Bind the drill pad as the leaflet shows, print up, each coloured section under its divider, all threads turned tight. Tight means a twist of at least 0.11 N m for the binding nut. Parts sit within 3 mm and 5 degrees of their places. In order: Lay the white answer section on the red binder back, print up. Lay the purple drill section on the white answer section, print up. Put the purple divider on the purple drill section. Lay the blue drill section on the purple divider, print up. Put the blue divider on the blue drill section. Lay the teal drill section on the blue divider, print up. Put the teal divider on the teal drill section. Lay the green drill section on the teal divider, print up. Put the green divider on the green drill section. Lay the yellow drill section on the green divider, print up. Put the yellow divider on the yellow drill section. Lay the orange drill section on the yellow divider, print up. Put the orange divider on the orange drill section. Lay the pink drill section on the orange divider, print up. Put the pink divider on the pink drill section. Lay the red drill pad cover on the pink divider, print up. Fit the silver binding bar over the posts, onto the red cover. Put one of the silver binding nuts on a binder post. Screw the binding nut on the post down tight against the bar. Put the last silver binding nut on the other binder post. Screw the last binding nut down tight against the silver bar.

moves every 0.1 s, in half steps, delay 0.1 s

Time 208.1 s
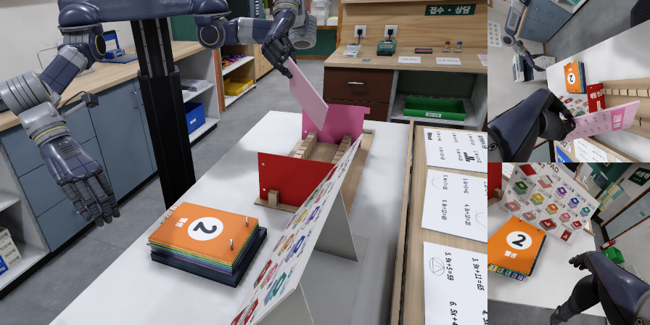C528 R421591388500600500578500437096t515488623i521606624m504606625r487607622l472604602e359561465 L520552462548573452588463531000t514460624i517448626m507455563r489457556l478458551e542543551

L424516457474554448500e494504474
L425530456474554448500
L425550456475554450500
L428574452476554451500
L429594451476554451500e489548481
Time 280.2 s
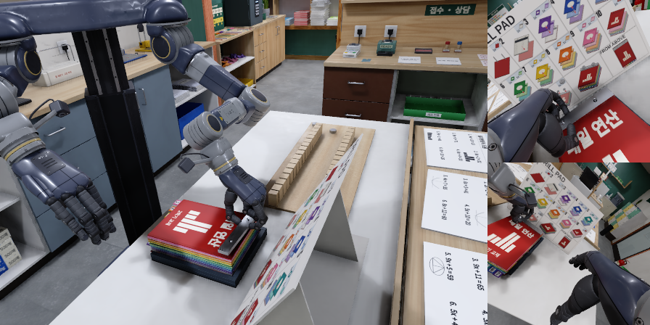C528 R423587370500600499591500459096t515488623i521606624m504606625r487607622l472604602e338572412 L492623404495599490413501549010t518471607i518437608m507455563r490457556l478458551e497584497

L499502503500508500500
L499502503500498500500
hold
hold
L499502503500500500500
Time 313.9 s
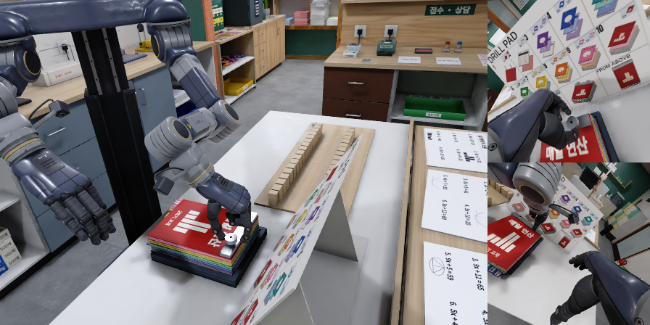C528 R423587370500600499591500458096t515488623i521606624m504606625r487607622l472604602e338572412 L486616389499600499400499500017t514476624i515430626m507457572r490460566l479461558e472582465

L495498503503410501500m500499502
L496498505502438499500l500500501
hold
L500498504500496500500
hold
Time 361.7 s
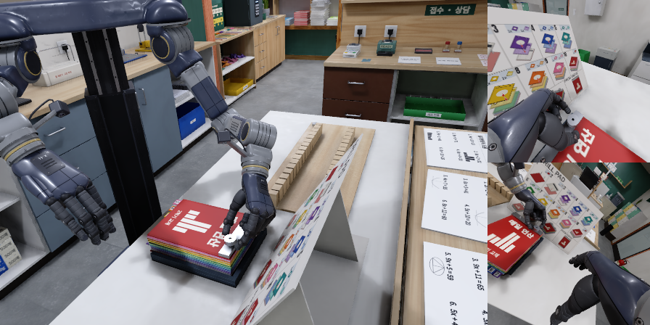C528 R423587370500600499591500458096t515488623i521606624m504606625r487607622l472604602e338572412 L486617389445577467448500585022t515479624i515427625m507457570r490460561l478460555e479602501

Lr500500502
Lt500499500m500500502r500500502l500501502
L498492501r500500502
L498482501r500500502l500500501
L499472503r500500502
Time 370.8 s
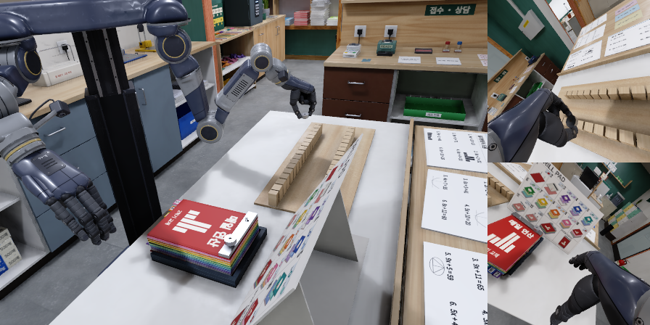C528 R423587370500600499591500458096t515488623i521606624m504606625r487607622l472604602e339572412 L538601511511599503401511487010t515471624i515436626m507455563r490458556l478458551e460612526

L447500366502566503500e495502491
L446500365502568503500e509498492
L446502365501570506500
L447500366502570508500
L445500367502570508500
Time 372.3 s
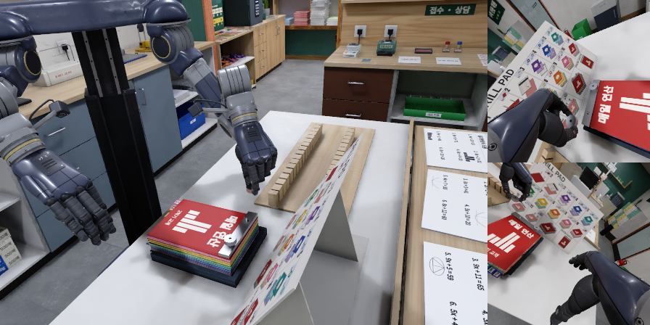C528 R423587370500600499591500458096t515488623i521606624m504606625r487607622l472604602e338572412 L495603411500600501463499593010t515471624i515436626m507455563r490458556l478458551e485597499

L486526469
L494520485
L497510495
hold
L499500503
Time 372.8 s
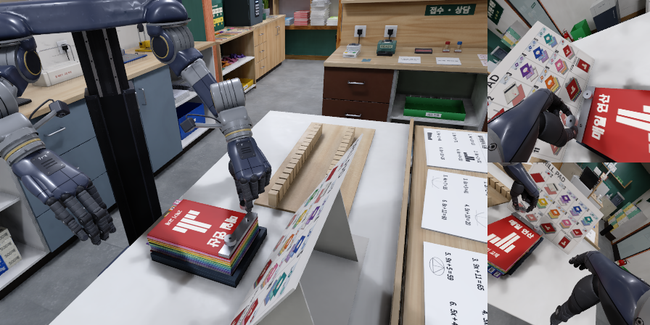C528 R423587370500600499591500458096t515488623i521606624m504606625r487607622l472604602e338572412 L493608406500600501464499593010t515471624i515436626m507455563r490458556l478458551e484597497

hold
hold
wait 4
L498502501497500499500
L498508501
L499514503496500498500
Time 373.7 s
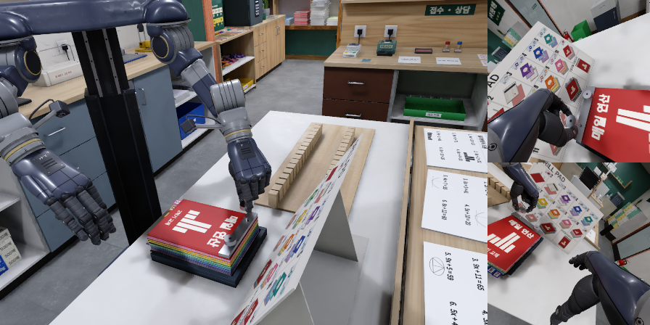C528 R423587370500600499591500458096t515488623i521606624m504606625r487607622l472604602e338572412 L493608406500600499464501593010t515471624i515436626m507455563r490458556l478458551e483598498

L498518504495500499500
L498520504
L499520503
L500514500499500498500
L498510501
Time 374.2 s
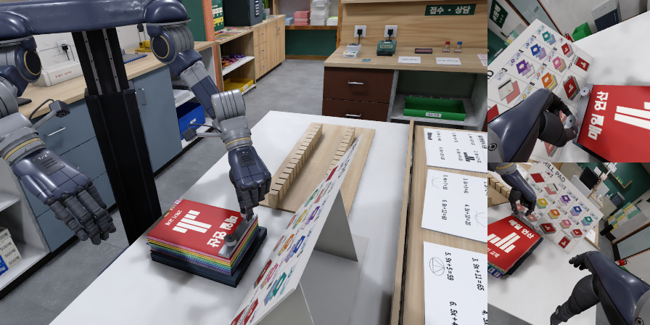C528 R423587370500600499591500458096t515488623i521606624m504606625r487607622l472604602e338572412 L493614406501600497464503593010t515471624i515436626m507455563r490458556l478458551e480601501

L498508501
L499508503
L499508503
hold
hold
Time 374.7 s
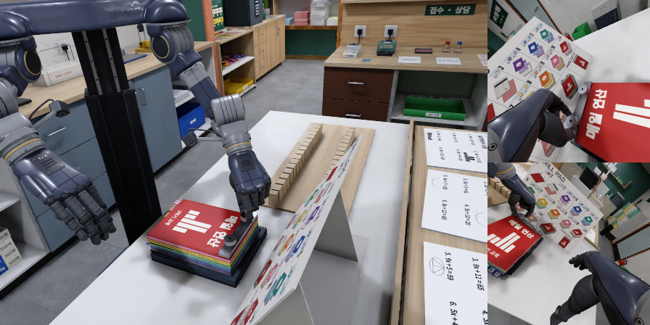C528 R423587370500600499591500458096t515488623i521606624m504606625r487607622l472604602e338572412 L493616407501600496464504593010t515471624i515436626m507456563r490458556l478458551e479602502

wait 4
L498500501500524500500t501482494i504519493r500499500e516492504
L498500501502552499500t501481494i504520492
L500500500503578501500
L498500501503598501500
L499498503500606500500
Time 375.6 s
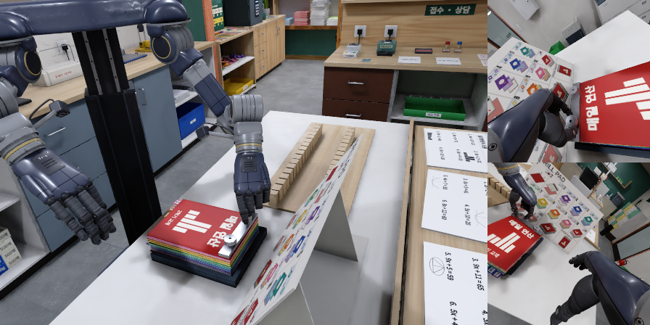C528 R423587370500600499591500458096t515488623i521606624m504606625r487607622l472604602e339572412 L493616406500600499517501598009t514471624i517437625m507455563r490457556l478458551e487596501

L499498503500608500500
L499498503500608500500
L499498503502608499500t503480494
L499498503502608499500
L497498502501606497500
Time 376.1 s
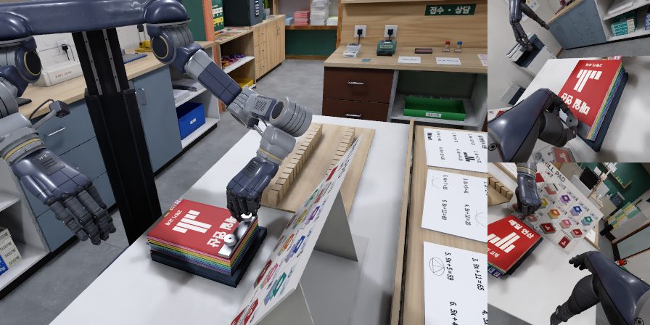C528 R423587370500600499591500458096t515488623i521606624m504606625r487607622l472604602e338572412 L493616406499600500593501538009t514470624i517436625m507455563r490457556l478458551e495578484

L497498502499604498500
L498496504499594498500
L498496504500556500500
L498496504500520500500
hold
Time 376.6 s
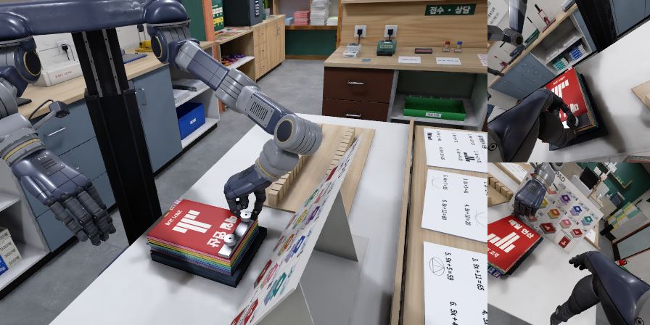C528 R423587370500600499591500458096t515488623i521606624m504606625r487607622l472604602e338572412 L492616406499600500597501475009t515471624i517436625m507455563r490457556l478458551e489562466

hold
L498498504501496497500t502485496i501515496
L498498504502490499500t501495499i500505499
L499498503500472500500t500501500i500499500
L499498503500448500500t500502500i501498500e529538553
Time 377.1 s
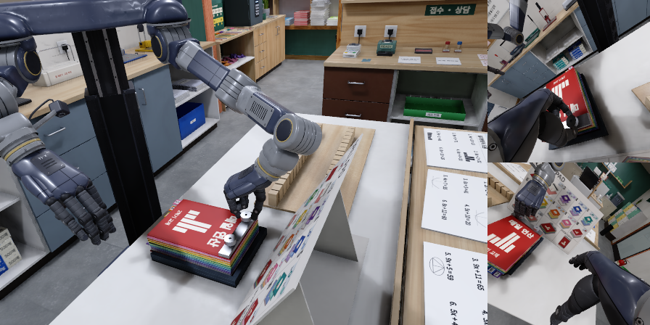C528 R423587370500600499591500458096t515488623i521606624m504606625r487607622l472604602e338572412 L492615406500600500599500484011t515472625i516435626m507456563r490457556l478458551e491564468

L500500504500420500500t500503500i500497500
L500500504500400500500i500498500
L499498503498390501500
L497498502498388501500
L497498502500388500500e477570576
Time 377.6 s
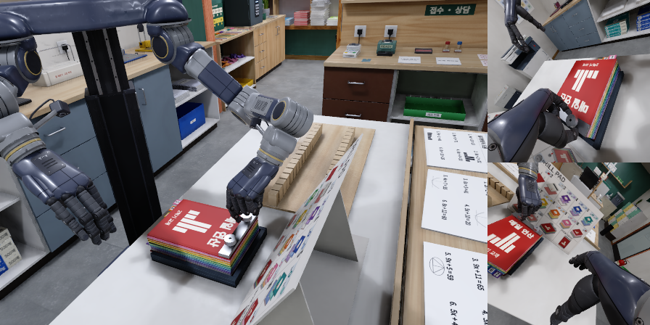C528 R423587370500600499591500458096t515488623i521606624m504606625r487607622l472604602e338572412 L493616407500600500573500568016t515474624i516432626m507455563r490457556l478458551e494585492

L498498501500388500500t500502500m500500501r500500501l500500501
L497498499498390501500m500501504r500501502l501502502
L496498500498390501500m500501505l501502503
L497498502500390500500i499500500m500500506r500503504l500500503
L498498501502388499500i499499500m499500506r500503504l500501504
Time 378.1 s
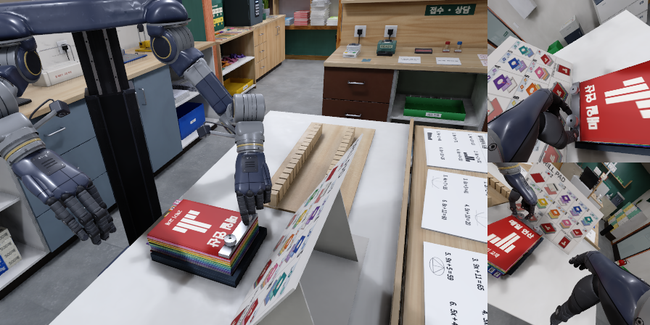C528 R423587370500600499591500458096t515488623i521606624m504606625r487607622l472604602e338572412 L493615407499600500478500598017t515476624i516432626m507456568r490459559l478460554e484599502

L497500499502388499500m499500505r500501506l501501504
L497500499502388499500m500500502r500499504e479492440
L498500501502388499500m500500502r500499503l501501502
L499498503502390499500l500500502
L497500502502394499500r500500501
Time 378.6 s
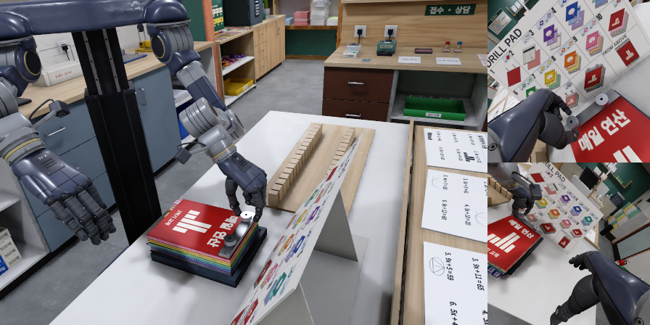C528 R423587370500600499591500458096t515488623i521606624m504606625r487607622l472604602e338572412 L493615406499600499405500531017t515476624i516430626m506457574r490460565l479461559e477597486

L497498502502404499500e477458418
L495498503504440500500
L498498504503478501500
hold
hold
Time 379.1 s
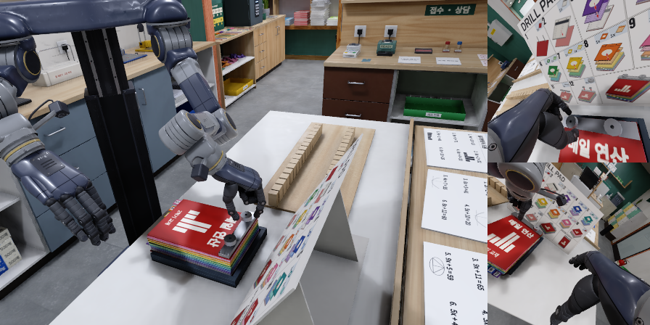C528 R423587370500600499591500458096t515488623i521606624m504606625r487607622l472604602e338572412 L493615407500600500401500484017t515476624i516430626m506457574r490460566l478461560e473592476

hold
hold
hold
L501500502
hold
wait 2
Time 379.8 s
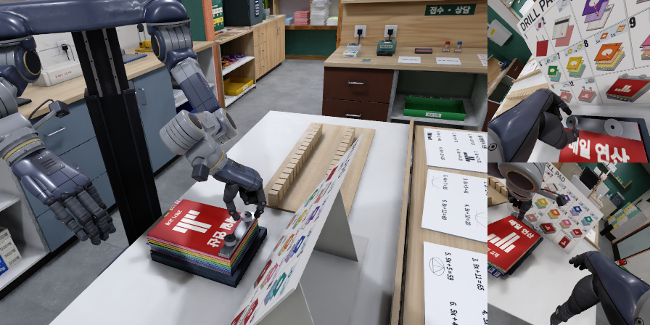C528 R423587370500600499591500458096t515488623i521606624m504606625r487607622l472604602e338572412 L493616407500600500401500485017t515476624i516430626m506457574r490460566l478461560e473592476

Lt500495500i499506500
hold
Lt500495500i500506500
Lt501500500i501507500
Lt501495499i501506499
Lt501487497i502512496m500500498r500500498l501500498
Lt502479494i503518493m500500497r500500497
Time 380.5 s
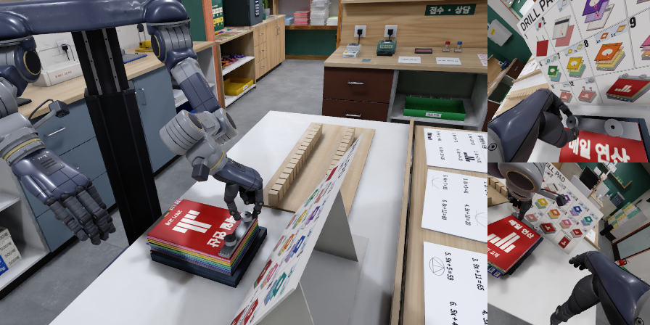C528 R423587370500600499591500458096t515488623i521606624m504606625r487607622l472604602e338572412 L493616407500600500401500485012t515474625i515437626m506457574r490460566l478461560e473592476

Lt502478493i503519492m500500497l501500497
L498498501500512500500t501477493i503520493m500500497r500500497
L498498501500536500500m500500497r500500497l500500498
L501498502499564498500t502479493m500500497r500500497l500500498
L501498502500586500500i504521492m500500497r500500497l500500498
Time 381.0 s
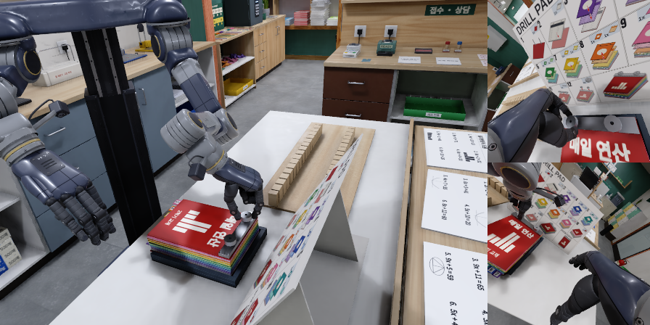C528 R423587370500600499591500458096t515488623i521606624m504606625r487607622l472604602e338572412 L493616406500600500400500503010t514472624i515437626m506456569r490460561l479460556e475595482

L499498503500600500500e526526575
L499498503500604500500m500500497r500499497l500499498
L499498503500604500500
L499498503498604501500m500500497l500499498
L499498503498606501500e532492539
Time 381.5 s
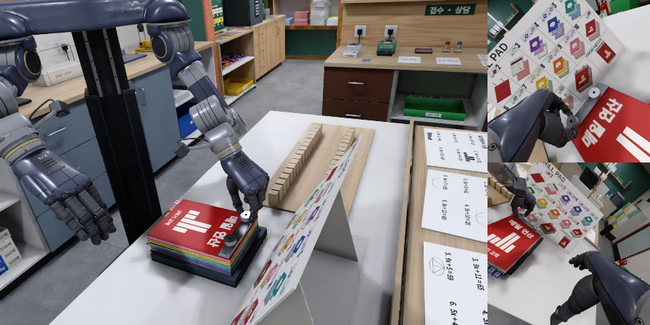C528 R423587370500600499591500458096t515488623i521606624m504606625r487607622l472604602e338572412 L493616406500600501443499582010t515471624i517437626m506456565r490459557l478460553e481600499

L499498503498606501500m500499498r500499499l500499499
L499498503500604500500
L499498503501604502500
L499498503501606502500t502480494r499498499
L500498504501606502500
